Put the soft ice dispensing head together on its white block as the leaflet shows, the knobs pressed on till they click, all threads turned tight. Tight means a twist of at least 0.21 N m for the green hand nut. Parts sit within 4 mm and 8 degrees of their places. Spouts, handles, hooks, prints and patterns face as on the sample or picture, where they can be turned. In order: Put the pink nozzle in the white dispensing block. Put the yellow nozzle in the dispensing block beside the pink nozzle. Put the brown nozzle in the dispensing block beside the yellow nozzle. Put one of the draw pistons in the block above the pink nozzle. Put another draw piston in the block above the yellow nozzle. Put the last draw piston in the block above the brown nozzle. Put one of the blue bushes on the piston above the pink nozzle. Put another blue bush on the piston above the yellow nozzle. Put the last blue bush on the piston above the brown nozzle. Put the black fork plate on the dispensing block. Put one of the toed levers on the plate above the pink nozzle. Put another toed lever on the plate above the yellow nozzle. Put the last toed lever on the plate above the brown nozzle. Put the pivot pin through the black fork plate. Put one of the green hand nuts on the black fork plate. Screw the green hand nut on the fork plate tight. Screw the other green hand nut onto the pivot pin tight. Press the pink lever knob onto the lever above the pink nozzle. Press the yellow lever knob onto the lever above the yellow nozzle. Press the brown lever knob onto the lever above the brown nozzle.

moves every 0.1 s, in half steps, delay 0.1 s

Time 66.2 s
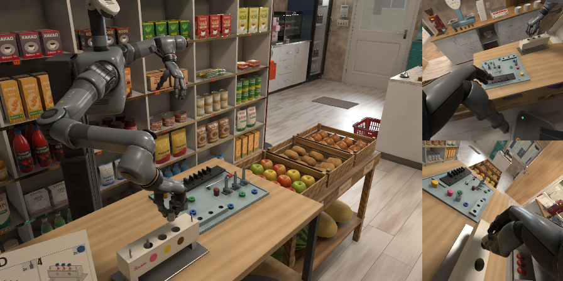C523 R467646448500600500574500567016t517529623i525562624m506561624r486543556e386590488 L453597614467593482420482557096t517513622i529394623m506393625r482393621e430560724

R482528466498490502500
R494530489t502522493i499489497m500489495
R500518500t502519494i499490497m500490495
R500506502t502517495i499491497m500491496
hold
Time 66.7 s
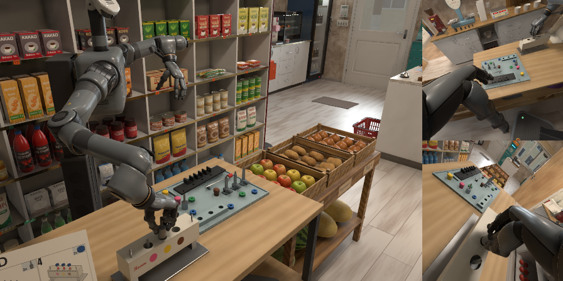C523 R464651444499600500571501570016t517529623i525562625m506561624r486543556e391591488 L453597614467593482420482557096t517513622i529394623m506393625r482393621e430560724

hold
R500498500502500498500t502521493i499489496m500489495
R500498500505500497500t503526491i499487495m500487494
R500502500
R500506500
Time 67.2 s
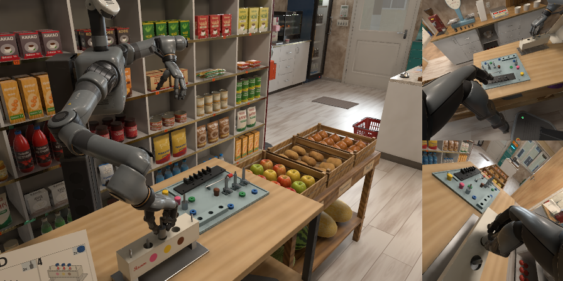C523 R464651444500600501571499570016t517529623i525562624m506560624r486543556e391592488 L453597614467593482420482557096t517513622i529394623m506393625r482393621e430560724

R498508500
R498510500
R500514500
R500518500
R500520500t503530489i499485495m500485493
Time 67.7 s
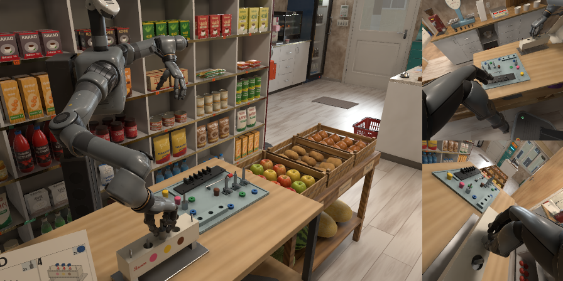C523 R464653444501600501571499570016t517529623i525562624m506560624r486543556e392593488 L453597615467593482420482557096t517513622i529394623m506393625r482393621e430560724

R498524500t504533486i499484494m500484492
R498526500t505537484i499482493m500482491
R498526498e504502501
Rt505536484
hold
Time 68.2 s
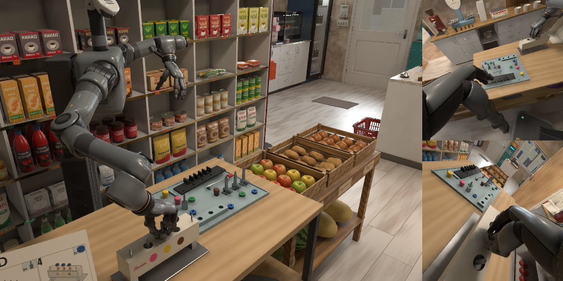C523 R464655444501600501571499570015t516529623i525561624m506560624r486543556e393593488 L453597615467593482420483557096t517513622i529394623m506393625r482393621e430560724

R498518500
hold
R498516500t504528489i499486495m500486493
R500508500t501510498i500495499m500495498
R500500498t500499500i500501500m500501500
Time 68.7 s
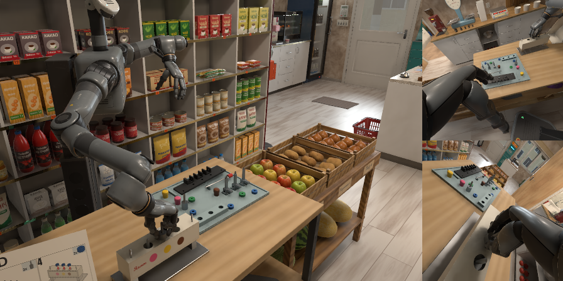C523 R464656444501600501571499570016t516529623i525561624m506560624r486543556e393593488 L453597615467593482420483557096t517513622i529394623m506393625r482393621e430560724

R500500498t500499500i500501500
R500496500t500499500i500501500m500502500
R500482500t500498500i500502500m500502500
R500462500t500496500i501505500m500507500r500499502
R500444502t500494500i501509500m500509500r500499505
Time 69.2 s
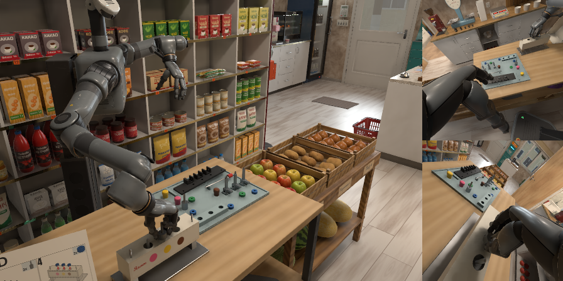C523 R465653444501600501571499570022t517526624i525565625m506564624r486543556e392592488 L453597614467593482420482557096t517513622i529394623m506393625r482393621e430560724

R503436507t500496500i501506500r500499505
R514450515r500499506
R522472522r500499505
R521494520r500499504
R516508513e502498498
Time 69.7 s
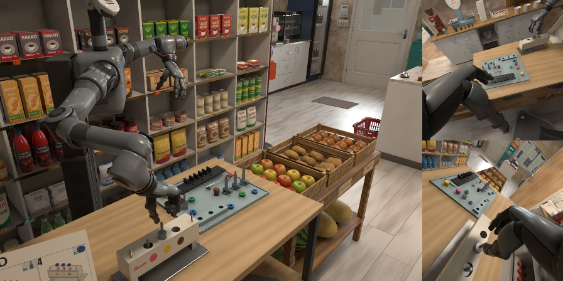C523 R468641448500600501571499570035t516521624i526572625m506572625r487540565e390588487 L453597614467593482420482557096t517513622i529394623m506393625r482393621e430560724

R507516505r500500501
R500518502r500500501
R496522499
R496530499
R496542497t501501500
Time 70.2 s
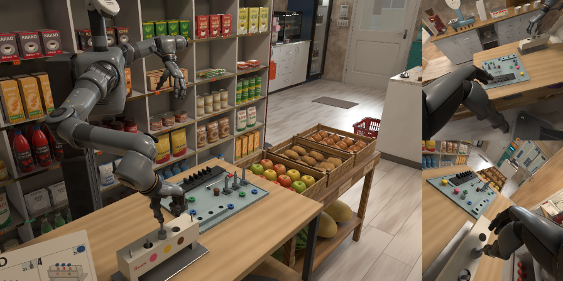C523 R469644448501600501571499570034t516521623i526572625m506572625r487540567e390589487 L453596615467593482420483557096t517513622i529394623m506393625r482393621e430560724

R499548496
R501546494
R499544496t502499501
R498538498
R498532500
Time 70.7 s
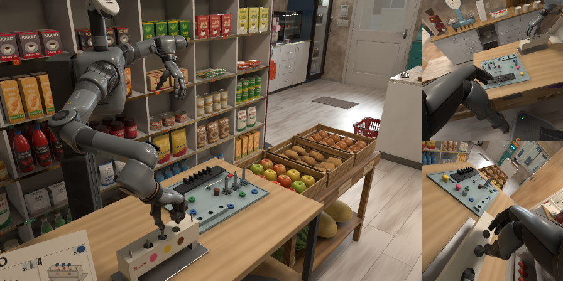C523 R469651448500600500571500570033t516522623i526572625m506572625r487540567e392592488 L453597615467593482420483557096t517513622i529394623m506393625r482393621e430560724

hold
Rt501499501
hold
hold
R496502499t502497501i500502500m500502500
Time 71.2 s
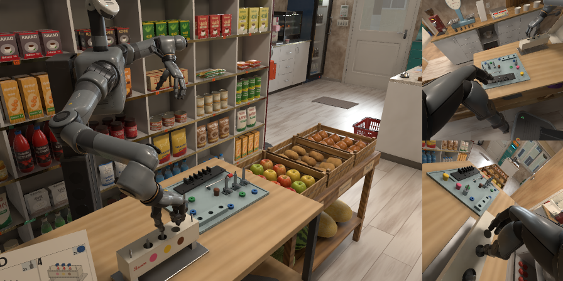C523 R469651448500600500571500570034t516521623i526572625m506572625r487540567e392592488 L453597615467593482420483557096t517513622i529394623m506393625r482393621e430560724

R497484508
R503474539502494498500t502496501i500502500e469488501
R505474574500488498500t499499500e461488501
R505484596500486500500t499501499
R506498603500484500500
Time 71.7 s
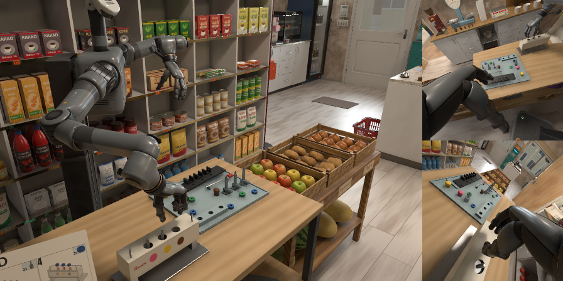C523 R470647462500600501566500575039t517518624i526574625m506574625r487540567e384590488 L453597614467593482420482557096t517513622i529394623m506393625r482393621e430560724

R508508601500482500500
R508518599502482500500e479504506
R509522597502484500500
R508524599500484500500
R506526599500482500500
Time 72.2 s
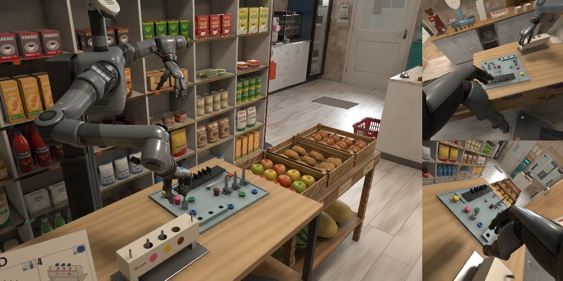C523 R473652491500600500552500585038t517519623i526574625m506574625r487540567e379592490 L453597614467593482420482557096t517513622i529394623m506393625r482393621e430560724

R507530597500482500500e506506501
R508538589500484498500e510506500
R508544581500484498500
R506548566500486500500
R505546550500490500500
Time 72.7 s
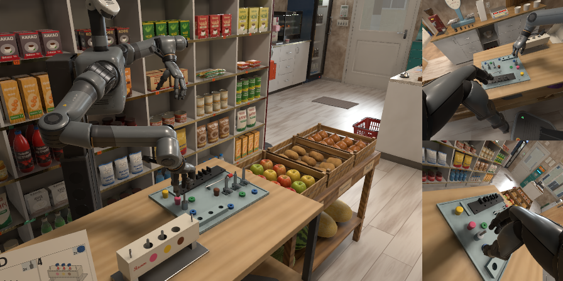C523 R475662512500600499540501592038t517519623i526574625m506574625r487540567e382594490 L453597614467593482420482557096t517513622i529394623m506393625r482393621e430560724

R502538531500494500500
R499530514500496498500
R499518504
hold
hold
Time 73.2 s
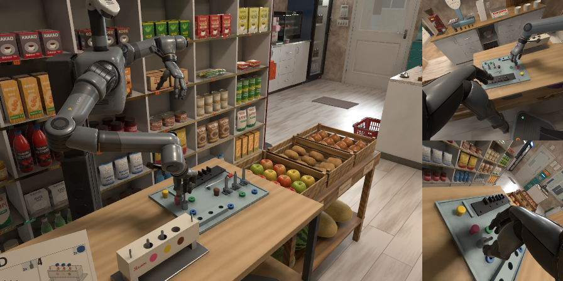C523 R475669516500600500537500593038t517519623i526574625m506574625r487540567e384597491 L453597614467593482420482557096t517513622i529394623m506393625r482393621e430560724

hold
R500512500500500502500
R500524500
R500532500
R502532500
R500528500
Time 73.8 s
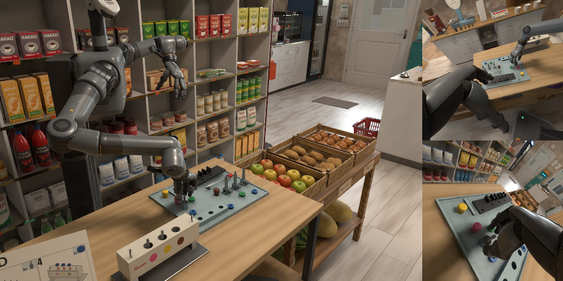C523 R475675516499600499537501593038t517519623i526574625m506574625r487540567e386600491 L453597614467593482420482557096t517513622i529394623m506393625r482393621e430560724

R500520500t499502500i500497500m500497500
R500512500500500500500t499504500i500495500m500495500
Rt500504500m500495500
R500502500t500504500i500495500m500495500
Rt500504500i500495500m500495500
